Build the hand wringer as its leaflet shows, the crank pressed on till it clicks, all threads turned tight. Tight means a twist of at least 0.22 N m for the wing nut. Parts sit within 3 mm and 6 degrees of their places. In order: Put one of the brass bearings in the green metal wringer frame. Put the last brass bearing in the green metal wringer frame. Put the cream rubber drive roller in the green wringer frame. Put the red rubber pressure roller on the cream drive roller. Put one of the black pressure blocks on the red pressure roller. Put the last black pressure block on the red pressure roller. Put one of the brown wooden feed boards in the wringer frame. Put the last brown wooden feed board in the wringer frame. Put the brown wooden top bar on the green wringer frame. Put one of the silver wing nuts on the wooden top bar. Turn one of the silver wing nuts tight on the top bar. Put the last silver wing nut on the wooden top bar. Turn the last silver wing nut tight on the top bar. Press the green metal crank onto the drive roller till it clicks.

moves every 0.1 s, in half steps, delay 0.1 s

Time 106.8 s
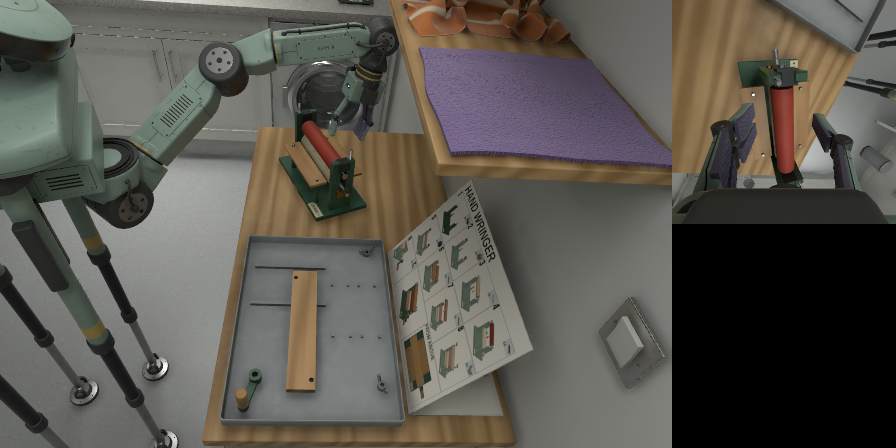C545 R518663494475596491411473463070e447622485

R453488402502510493500e448502544
R454512391502512493500e459522544
R458536390500510494500e478536538
R461550390500510494500e489528526
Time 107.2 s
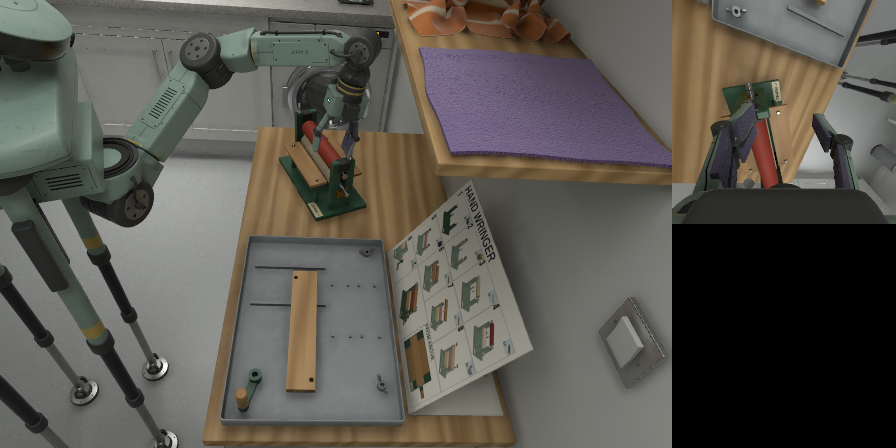C545 R508662472480598496407480470070e436623494

R464556387500512494500
R470556388500510494500e521532508
R474560384500510494500e535536501
R480560384500510494500e539520487
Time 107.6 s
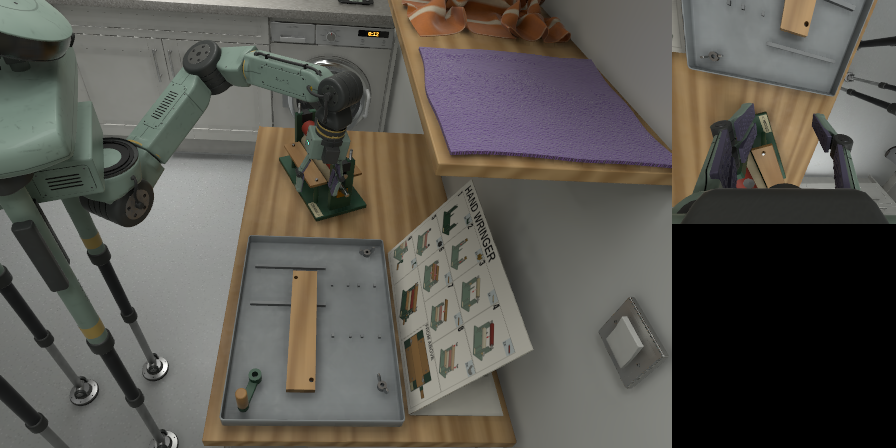C545 R501674447485599500404486477070e436629498

R482558384500512494500e555532480
R487556386499512493500e567540473
R491558382499510493500e568526458
R494558379500510492500e568514444
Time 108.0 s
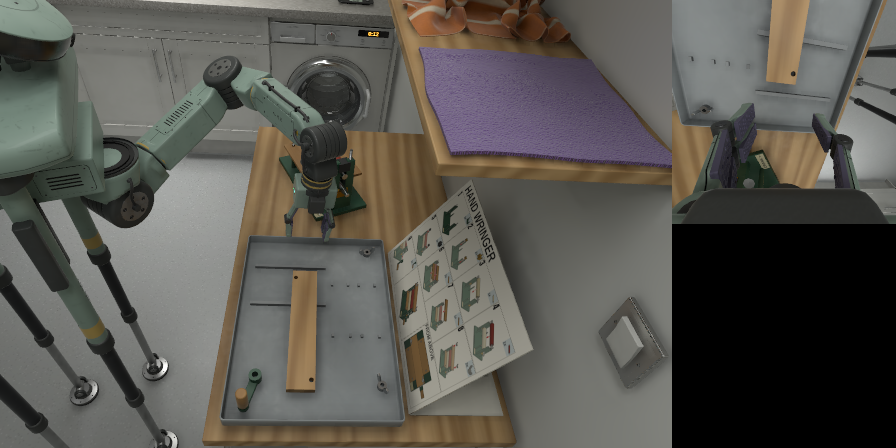C545 R497688419491600502401492486070e451636491

R498556381500510492500e573524438
R502556383499512493500e579542429
R505558388500510494500
R507556403500508494500
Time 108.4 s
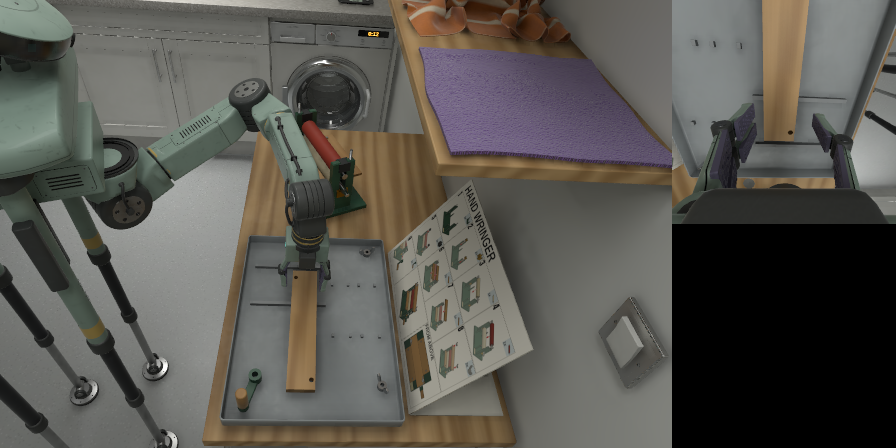C545 R497700394497600504400497494070e467642476

R505544428500506494500
R505530458499504496500
R502518482
R500508494
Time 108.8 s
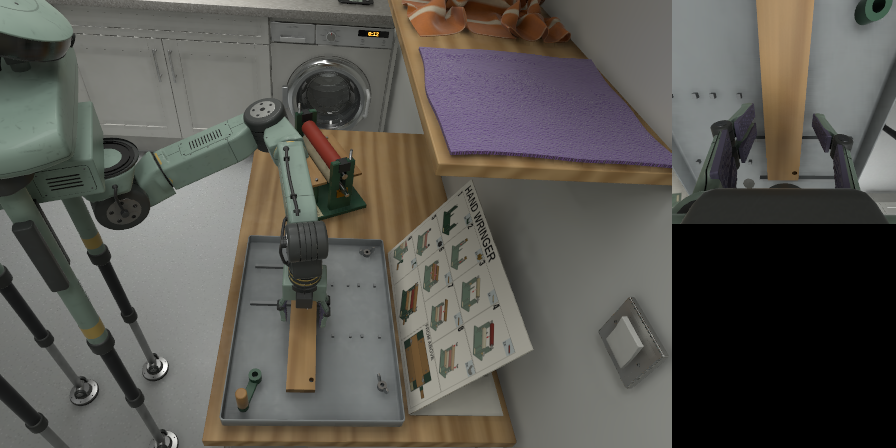C545 R498708383500600505400500497070e473645467

hold
hold
hold
R500508500
R500516500
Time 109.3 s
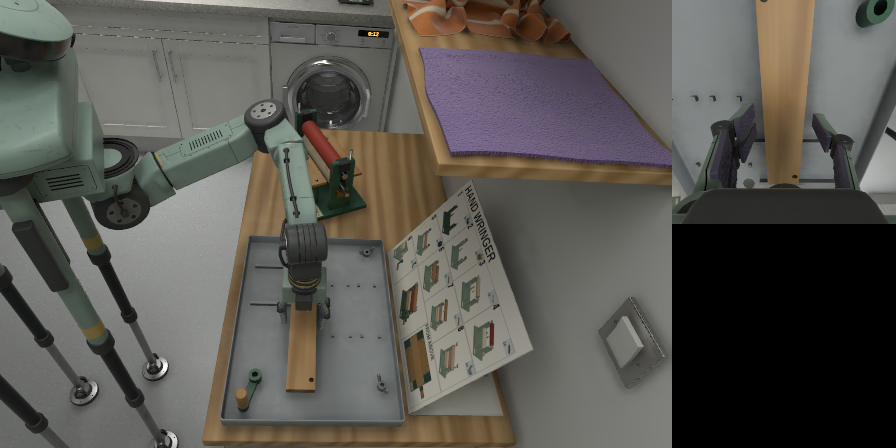C545 R498708383500600504400500497070e473646467

R499526501
R499528501e501506501
R501524501
R500516500
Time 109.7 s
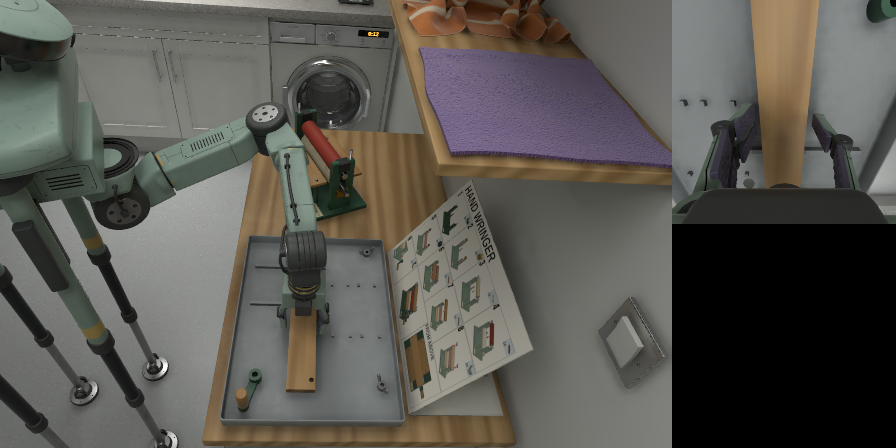C545 R498714383500600504400500497070e474648467

hold
hold
R500500500500500500460
R500500500500500500460
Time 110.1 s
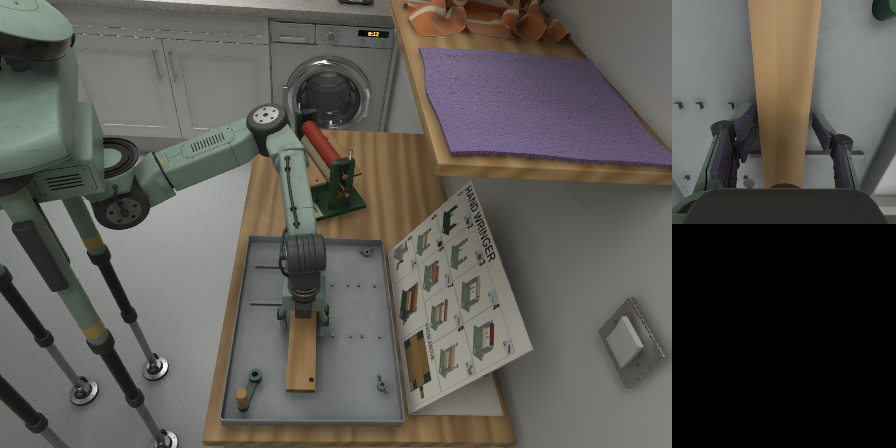C545 R498715383500600504400500497070e474648468

R500500500500500500460
R500500500500500500460
R500500500500500500460
R500500500500500500490
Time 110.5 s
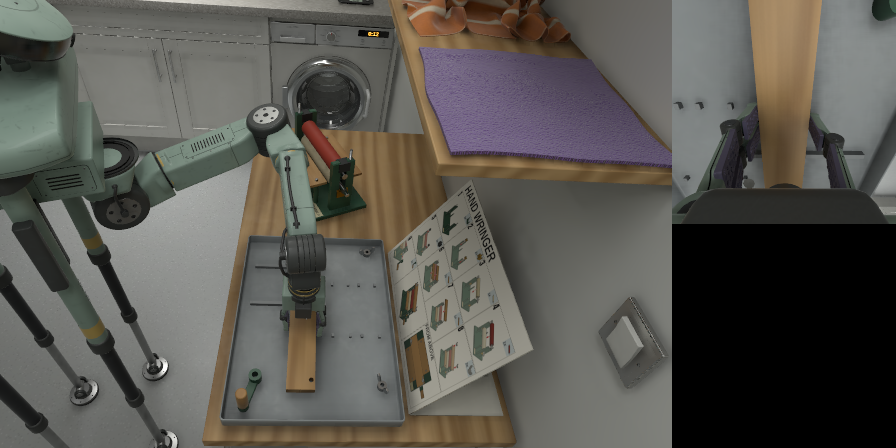C545 R498715383500600504400500497058e474648468

R500500500500500500490
R500500500500500500490
hold
hold
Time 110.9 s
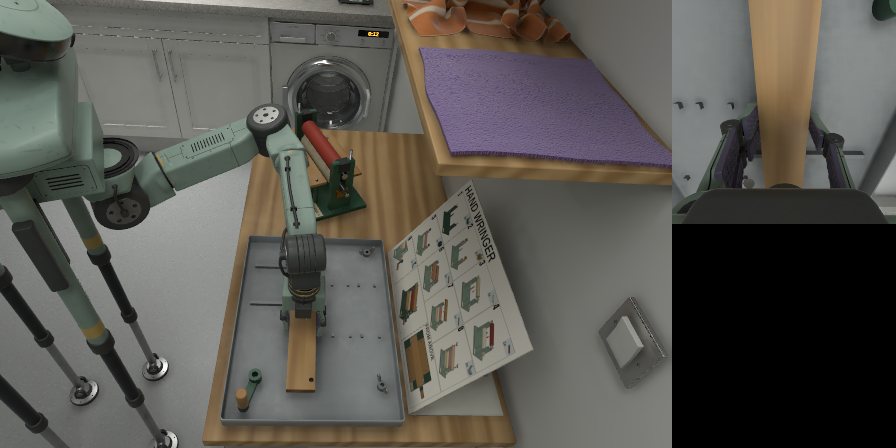C545 R498715383500600504400500497057e474648468

hold
hold
R500486503
R500472506
R501454516
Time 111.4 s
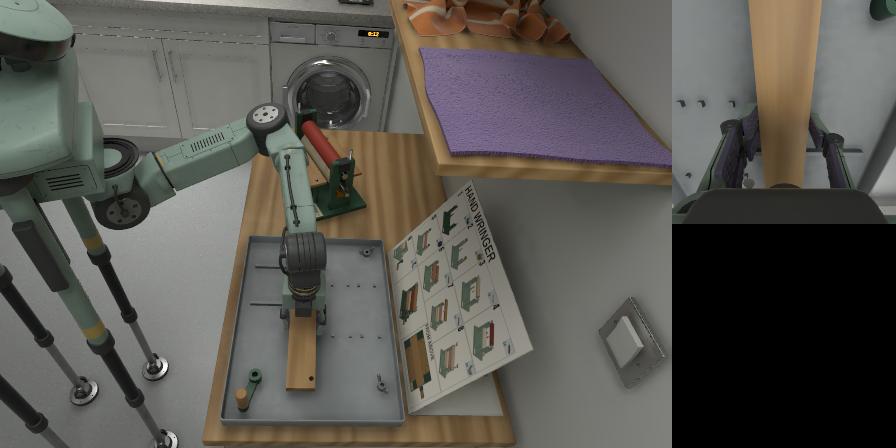C545 R498712384500600504400500497057e473647468

R501440528500498500500e479470521
R504438558500494500500e464466543
R505444584500492500500
R506450602500490500500
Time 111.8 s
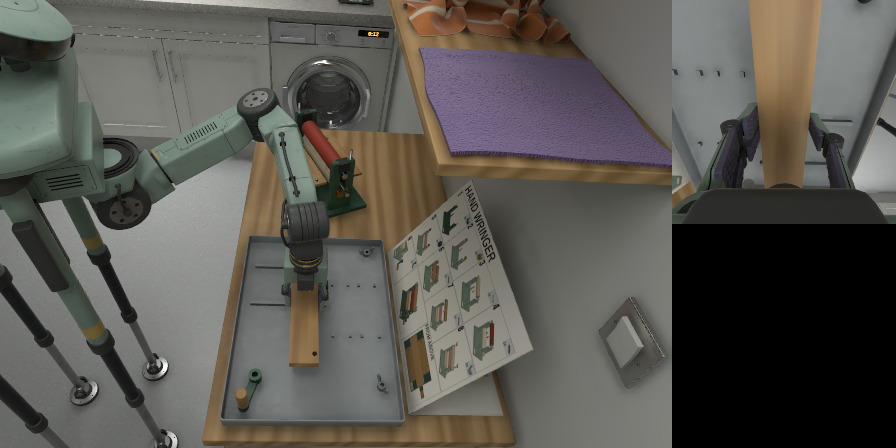C545 R499701393500600504400500494057e469642474

R507452609499488501500e435488574
R506450615499488501500e428488572
R506450615500490500500e430494565
R506452612500490500500e433494554
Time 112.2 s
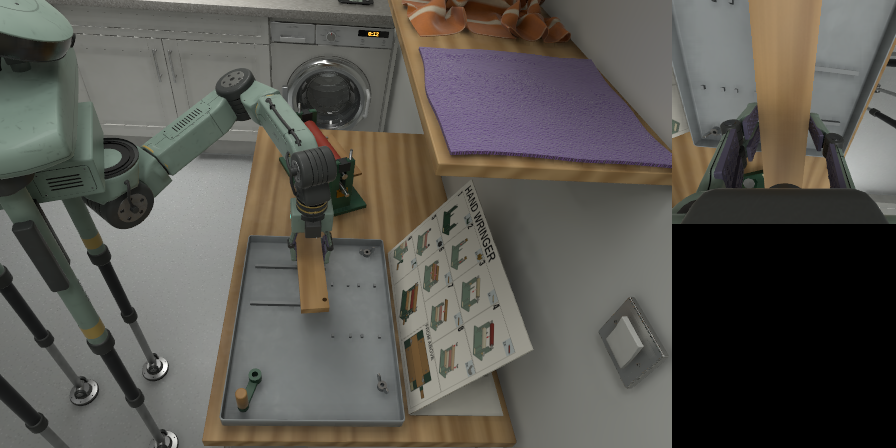C545 R500689421500600502401500485057e450640494

R505450614501488501500e435492547
R505450616500488500500e435494542
R506452612500490500500e441496534
R506452612500490500500e446494527
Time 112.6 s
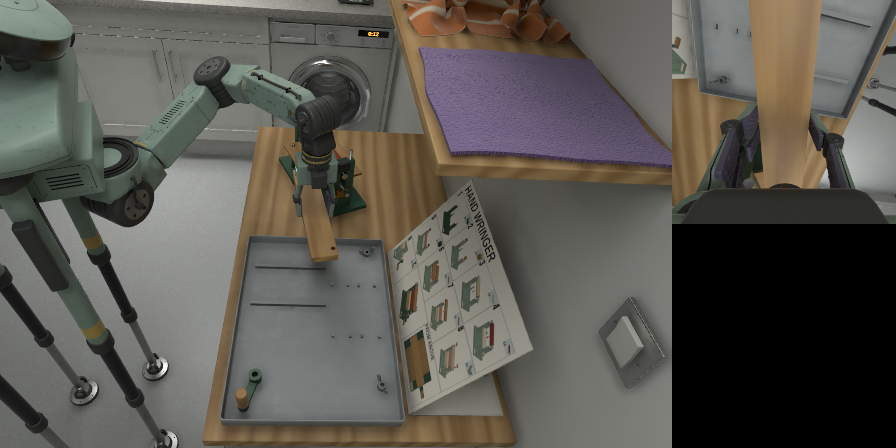C545 R501679442500600501402500478057e439639502

R506450615500488500500e451494523
R506454615500488500500e457494517
R506460615501488499500e464494514
R506464618501488499500e470496511
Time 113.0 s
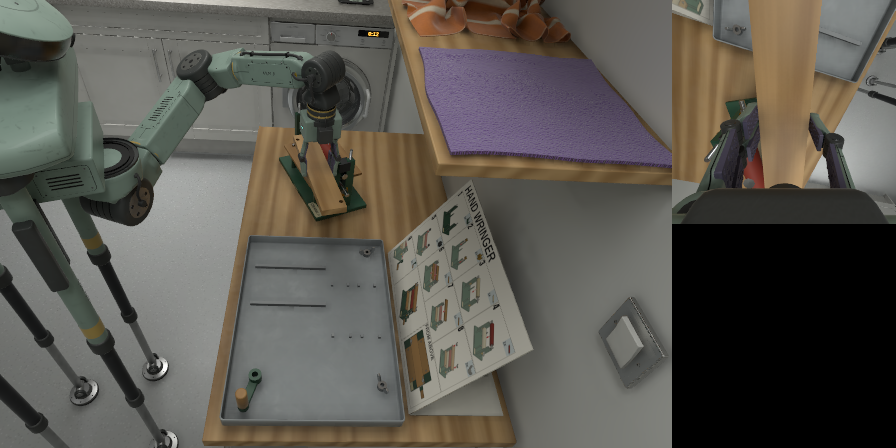C545 R502668471500600500405500468057e426638508

R508468617500490500500e477496507
R506474618500490500500e477484502
R508476617501488499500e476470494
R507486607501488499500e485478495
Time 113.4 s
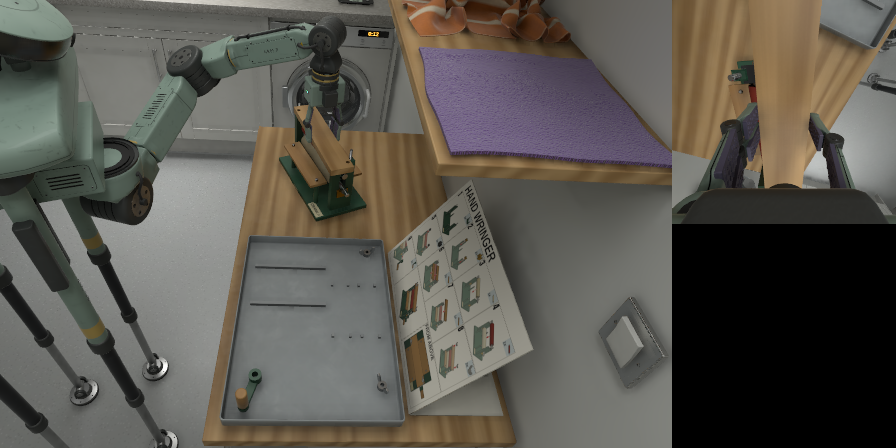C545 R503662497500600499408499461057e421635508

R505498587501492499500e494496500
R505508557503494500500
R504510531
R502506511
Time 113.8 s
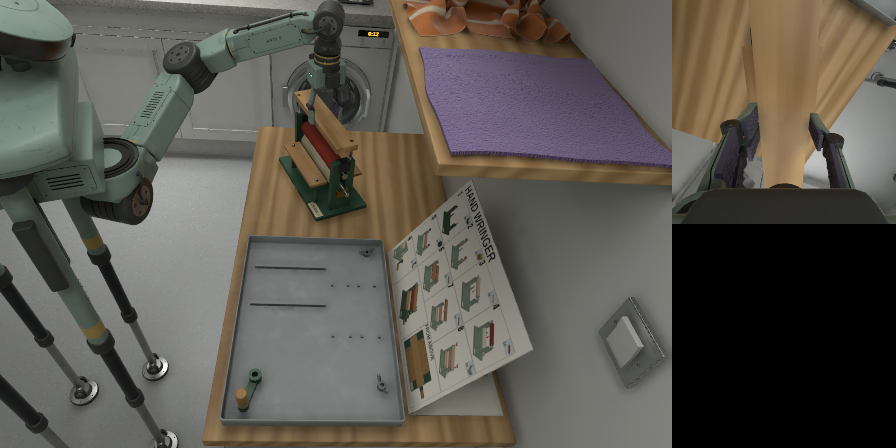C545 R504662510500600500410500456057e420635508

hold
hold
hold
R501502499
R503506500499500499500
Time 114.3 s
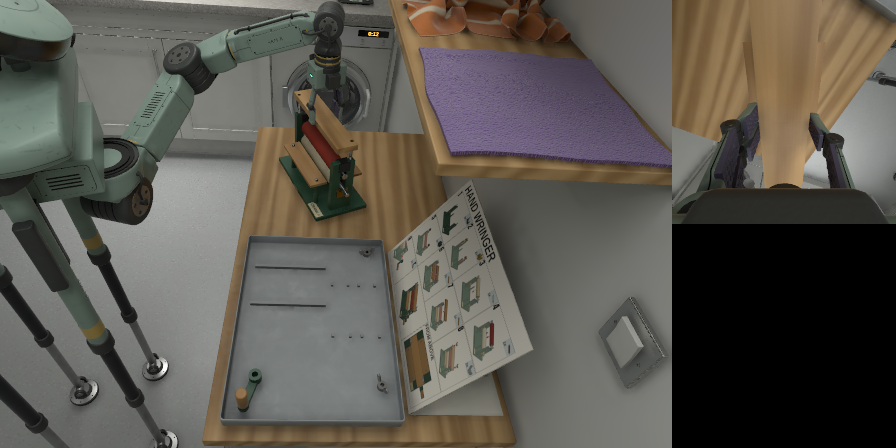C545 R504663511500600500410500456057e420635509

R503510500
R500510500
R500510500
R500510500
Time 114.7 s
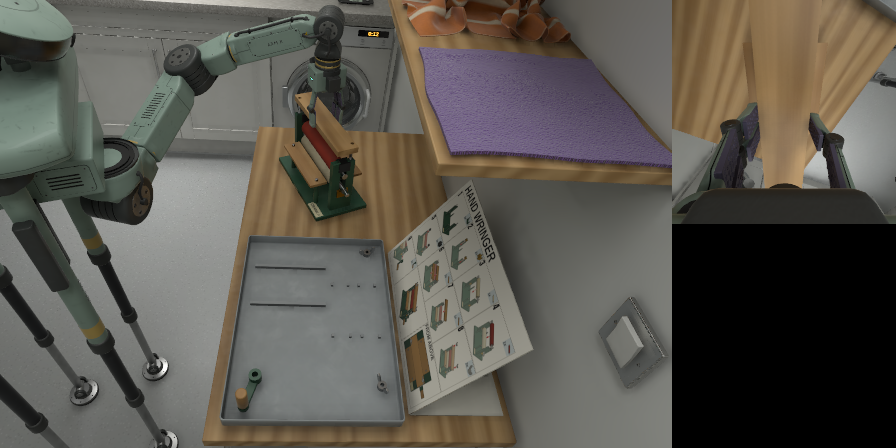C545 R504665511500600500410500456057e420637509

R500510500
R500512500
R500510500
R500510500
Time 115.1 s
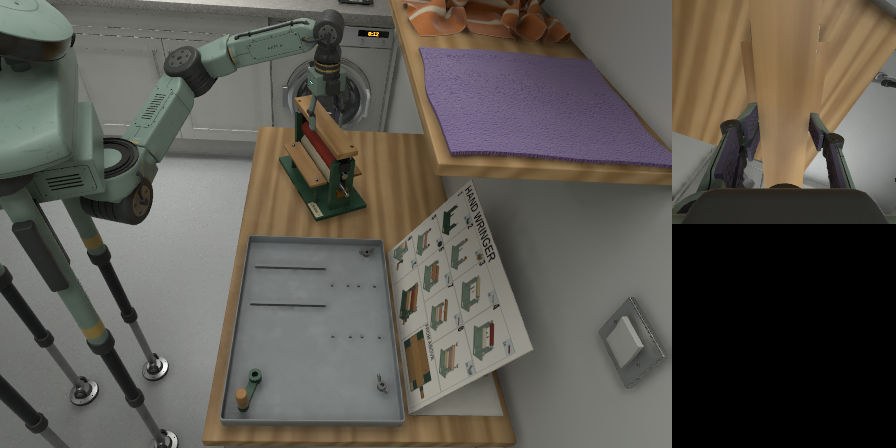C545 R504668511500600500410500456057e420638510

R500510500
R500510500
R500510500
R500510500e497498500
